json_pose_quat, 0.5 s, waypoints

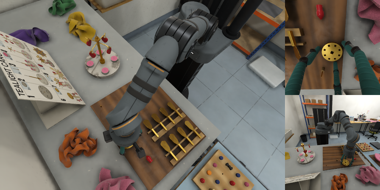R 639 206 25, 0 0 -100, 79 62 0, 87. Base. Camera 708 310 700, -35 -29 -89, -75 66 8
{"arm": {"position": [0.639, 0.206, 0.025], "rotation": [0.001, -0.437, -0.899, -0.002], "gripper": 0.087}, "base": [0.000, 0.000, 0.000]}

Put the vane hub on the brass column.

{"arm": {"position": [0.639, 0.206, 0.023], "rotation": [-0.001, -0.438, -0.899, -0.003], "gripper": 0.065}, "base": [0.000, -0.001, 0.000]}
